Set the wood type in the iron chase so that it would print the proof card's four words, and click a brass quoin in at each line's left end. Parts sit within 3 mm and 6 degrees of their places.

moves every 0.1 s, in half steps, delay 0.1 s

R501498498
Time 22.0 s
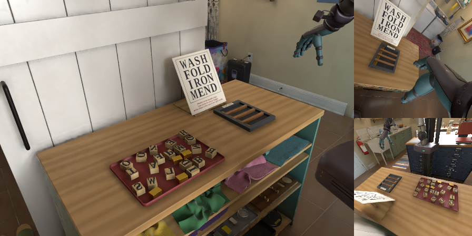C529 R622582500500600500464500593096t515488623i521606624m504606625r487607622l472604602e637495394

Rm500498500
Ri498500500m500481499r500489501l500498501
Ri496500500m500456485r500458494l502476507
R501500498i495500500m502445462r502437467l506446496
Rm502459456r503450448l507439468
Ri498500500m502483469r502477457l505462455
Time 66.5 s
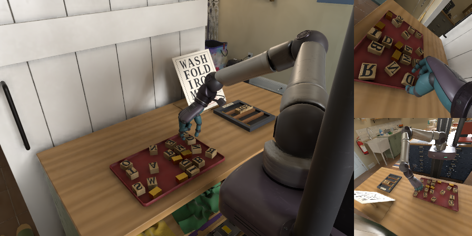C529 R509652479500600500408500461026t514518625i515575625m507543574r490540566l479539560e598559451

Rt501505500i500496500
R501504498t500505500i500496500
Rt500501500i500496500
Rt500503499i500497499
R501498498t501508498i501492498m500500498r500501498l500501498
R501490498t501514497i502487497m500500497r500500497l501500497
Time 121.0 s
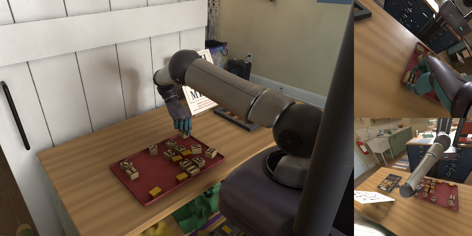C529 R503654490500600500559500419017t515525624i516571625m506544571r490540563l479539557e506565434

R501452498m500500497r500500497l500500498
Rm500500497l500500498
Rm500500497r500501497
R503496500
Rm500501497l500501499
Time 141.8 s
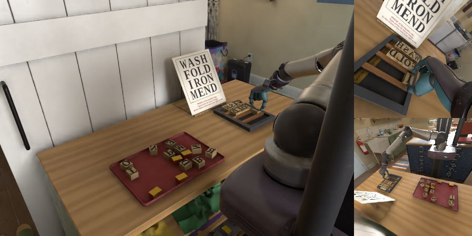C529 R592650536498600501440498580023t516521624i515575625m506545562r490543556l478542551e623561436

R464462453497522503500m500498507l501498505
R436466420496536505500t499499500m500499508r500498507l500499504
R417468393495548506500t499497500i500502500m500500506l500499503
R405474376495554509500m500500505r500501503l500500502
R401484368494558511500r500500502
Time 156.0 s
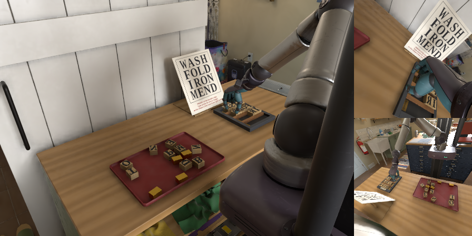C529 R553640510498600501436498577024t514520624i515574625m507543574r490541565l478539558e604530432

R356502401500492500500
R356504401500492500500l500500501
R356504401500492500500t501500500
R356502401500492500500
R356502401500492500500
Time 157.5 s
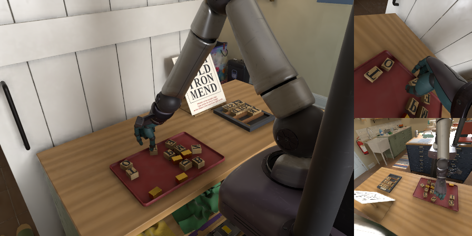C529 R468645454500600500425500566024t515519625i515574625m507543574r490540566l479539560e530516419

R416528442
R442522458500496500500
R466512475
hold
hold
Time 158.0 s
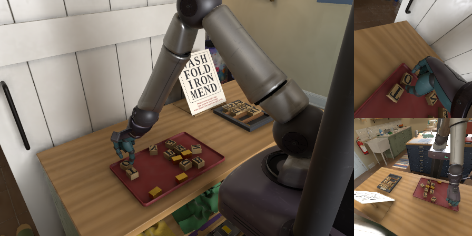C529 R450650442500600500423501563024t515519625i515574625m507543574r490540566l479539560e513521409

hold
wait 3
R506500502
hold
hold
R506498499
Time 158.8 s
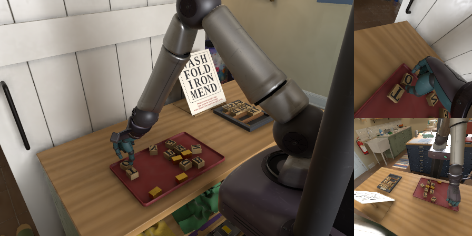C529 R450651442500600500422501563024t515519625i515574625m507543574r490540566l479539560e513522409

hold
hold
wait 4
R500502500
R497504500
R497510500
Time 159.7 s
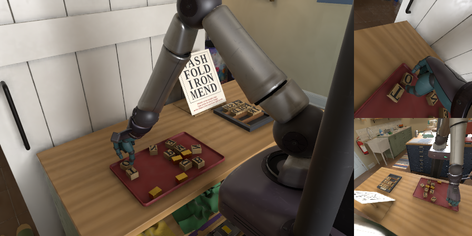C529 R450651442500600500423501563024t515519625i515574625m507543574r490540566l479539560e513522410

R500514500
R501516498
R503516500t500505500i500496501e503516525
R501514498e504514524
R504510498t500505500i500495500e503512518
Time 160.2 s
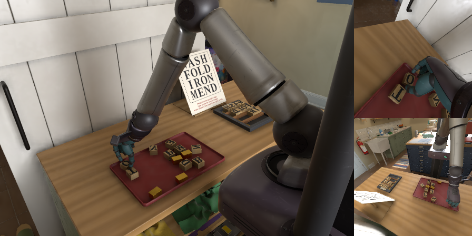C529 R449654442500600500423501563023t515520625i515573625m507543574r490540566l479539560e512524412

Rt499500500i500493500e501506508
Rt500505499i501493499
Rt501511497i502489497m500500498r500500498l500500498
R503498500t501517496i502486496m500500497r500500497l501500497
R503488500m500500497r500500497
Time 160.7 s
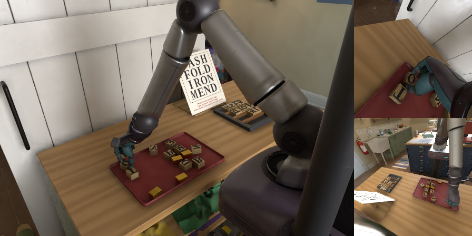C529 R450655442500600500423500563019t515522624i515569626m507543573r490540565l479539559e513525414

R503476500i501485496m500500497r500500497l501501497
R503456500m500500497r500500497
R503444500t502515497m500500497r500500497l500500498
R503450500m500500497r500500497l500500498
R503470500
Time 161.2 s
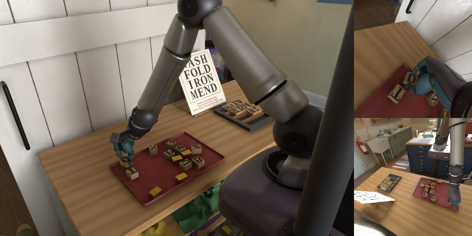C529 R450651442500600500423500563018t515523624i514569625m507543569r490540561l479540555e514521410

Rm500500497r500501497l500501498
hold
hold
Rm500501498r499501499l500501499
R516494508
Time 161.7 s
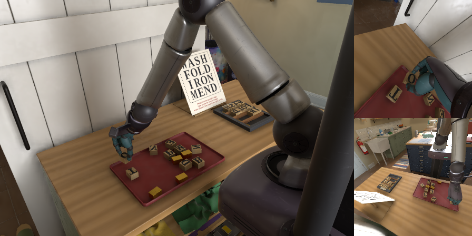C529 R450646442500600500422501563018t516523624i514569625m507543564r490541557l479541552e514519406

R538486523
R568476543502504501500t500515496m500501499r500502499l500501499
R599466562
R620466577500506500500
R634470586499506502500
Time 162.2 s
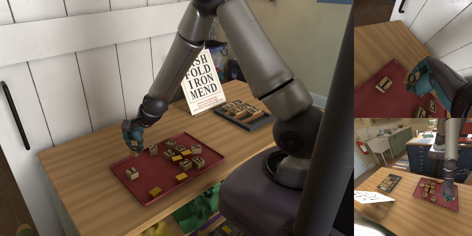C529 R461642449500600500424500564018t515523624i514569625m507545562r490543556l478542551e523516411

R638480587499508502500
R640488588500508500500
R640494588500508500500
R640498588500506500500
R638500590500506500500
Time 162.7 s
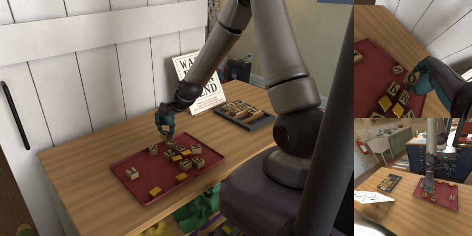C529 R485639465500600500427500568018t515523624i514569625m507545562r490543556l478542551e548513424

R638500590498508499500
R640500591500508500500
R640500588500508500500
R640500588500508500500
R640498588500508500500
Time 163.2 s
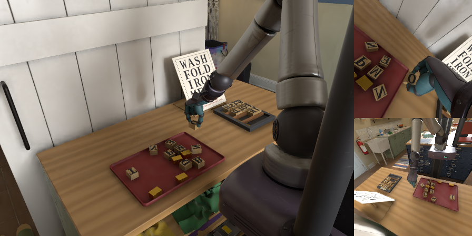C529 R516639486500600500431500572018t515523624i514569625m507545562r490543556l478542551e573516431

R638498590500508500500
R638500590
R638500590500506500500e581540504
R640502588500508500500e572542507
R638508587500508500500e564548511
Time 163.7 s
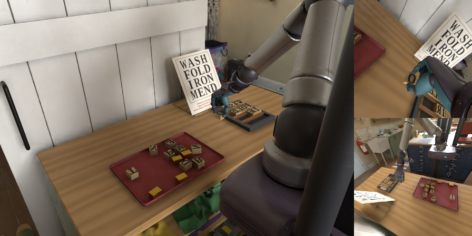C529 R545640504500600499434500575018t515523624i514569625m507545562r490543556l478542551e594524432

R637516586500508500500e560558515
R628524581502506501500e553564520
R616528574502506501500e545566521
R594528559502506501500e535558521
R571524543e526548516
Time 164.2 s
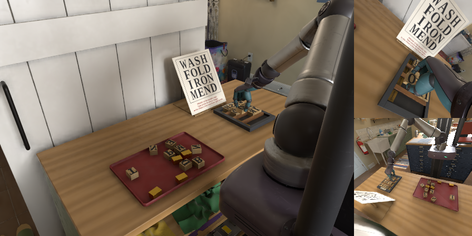C529 R569643520499600499438500578018t515523624i514569625m507545562r490543556l478542551e606535435

R545516527501504498500e515530510
hold
hold
R501498498
hold
hold
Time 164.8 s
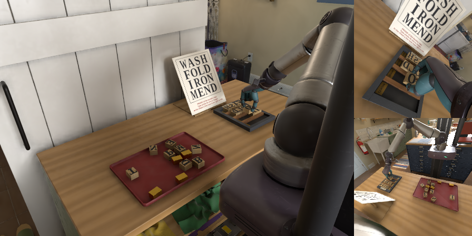C529 R578647527500600500440500580018t515523624i514569625m507545562r490543556l478542551e609542437

hold
hold
R497498495
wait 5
R500496497
hold
hold
R498504496508500506500
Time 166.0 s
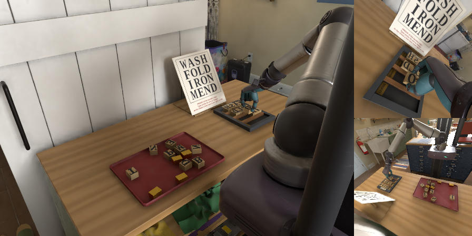C529 R578647526500600500440500580018t515523624i514569625m507545562r490543556l478542551e609541437

R499512494514500511500
R501520493516502513500
R502520494514502511500
R501518496
R501514496
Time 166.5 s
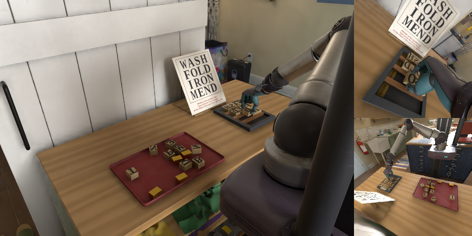C529 R578650526493599507440490580018t515523624i514569625m507545562r490543556l478542551e616546434

R502508494
R504504493500500500500
R501502496494500495500
R497504500488500490500
R496506505486500489500
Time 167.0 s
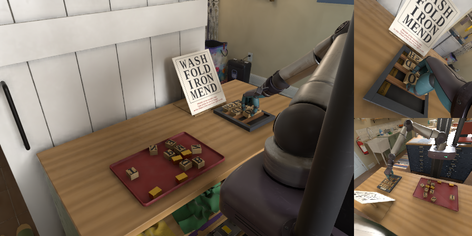C529 R578652525493599508441489580018t515524624i514569625m507545562r490543556l478542551e619549434

R498508506488500490500
R503506505
R506502505t501511498i502489498
R506500502t500504499i500496499
Rt500499500i500501500
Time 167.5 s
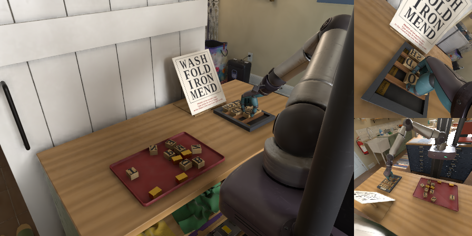C529 R579653527499600500440499580019t515523624i515569625m507545562r490543556l478542551e611546439

Rt500497500i500503500
Rt500497500i500503500
hold
Ri500502500
Ri500502500
Ri500503500
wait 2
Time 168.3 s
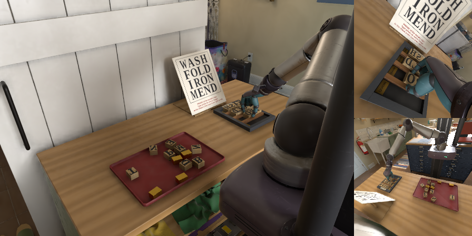C529 R579653527499600500440499580024t515520624i515572625m507545562r490543556l478542551e611547439

R498488499
R498478499i499503500
R498464499t500501500
R495454496
R477456484499502502500m500499504r500498504l500498503
R451462468497506503500t500499500i501499500m500498507r500499503l500499503
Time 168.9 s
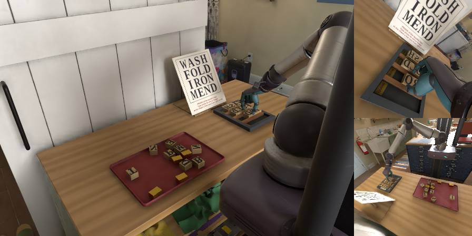C529 R579649527499600500440499580025t515520624i514575625m507545562r490543556l478542551e610543438

R416468447496510505500t500499500m500499508r500498507l500499503
R392468433496514505500t500498500i501501500m499500506l501498504
R375472422495516506500m499500505r500500504
R368478418496518507500r500500502l501499503
R365488416496518507500m500500502r500500502
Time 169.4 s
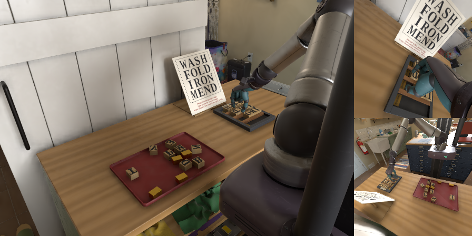C529 R563642517496600498446499584025t515519624i515575625m506544572r490541563l478539556e602531434

R365496416496518507500l500500502
R365502416495518506500r500500502
R365504416495518509500l500500502
R365504416495518509500
R365504416496518507500
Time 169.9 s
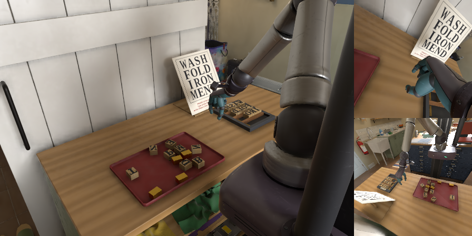C529 R537641503491600496456499590026t515519624i515576625m506543574r490541566l478539559e584521433

R365504416496518507500
R365504416496518507500e385484489
R365506416496518507500
R368510415496518507500
R366518417498516509500
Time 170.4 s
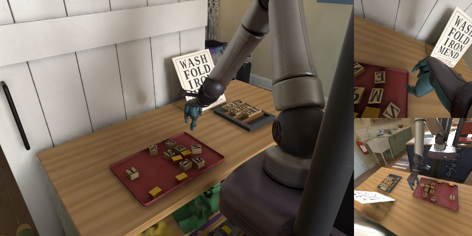C529 R506642484484599495470500595026t515519624i515576625m506543574r490541566l478539560e562517432

R371526418498516509500
R383532425499514507500e407532504
R400532436498514506500e418536505
R424530451499510504500
R445522466499508504500
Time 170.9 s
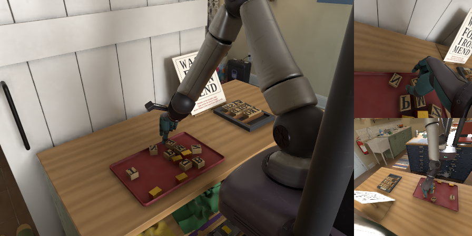C529 R480647468478597496480500598026t515519624i515576625m506543574r490541566l478539560e541521431

R468512479
hold
hold
hold
hold
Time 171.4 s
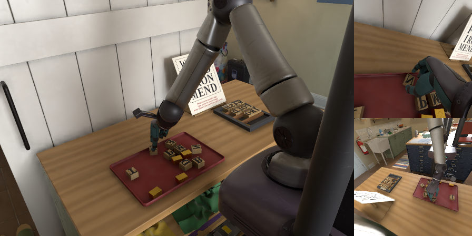C529 R473650464476597496484500599026t515519624i515576625m506543574r490541566l478539560e535524431

hold
hold
R504500501
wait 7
R503508500
R503516500500502500500
R503522500
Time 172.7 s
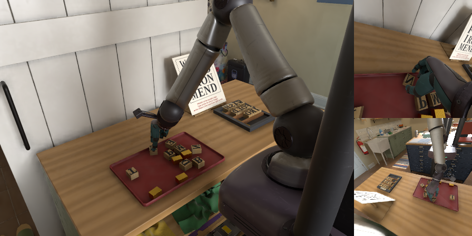C529 R473651464476597496484500599026t515519624i515576625m506543574r490541566l478539560e535525432

R500520500t500504500i500496500
R501516498
R501510498t500504500i500496500
Rt500503500i500496500
Rt500503500i500496500
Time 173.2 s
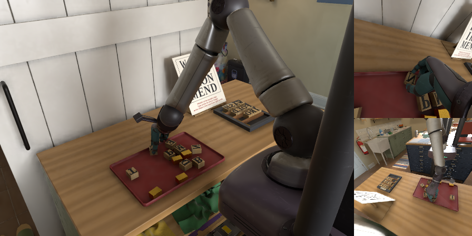C529 R473655464476597496485500599021t515522624i515573625m506543574r490541566l478539560e534528434

Rt500498500i500499500
R503498500t500504499i500496499r500500499l501500499
R503488500t501510498i501491498m500500497r500500497l501500497
R503476500t501514497i501487497
R503456500m500500497r500500497l501500497
R501444498t501513497i502486497m500500497r500500497l501500497
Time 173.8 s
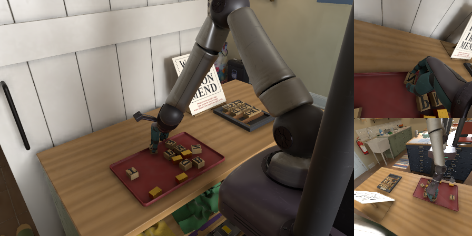C529 R473654464476597496485500599018t515524624i515570625m506544572r490541564l479539557e534527433

R501452498m500500497r500500497
Ri502487497m500500497r500500497l500500498
Rm500500497r500500497l500500498
R503496500
Rm500500497r500501497l500501498
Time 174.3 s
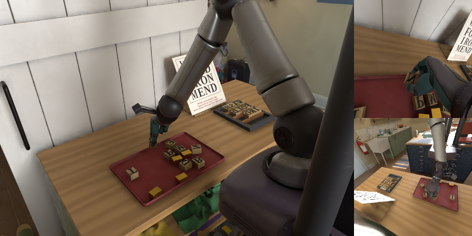C529 R473646464476597496485500599018t515524624i516570625m506544567r490540560l479539554e536521428

hold
R513494506500508500500
R533488517500524500500m500501498r499501499l500501499
R560478531500544500500
R585472544500564500500e515478481
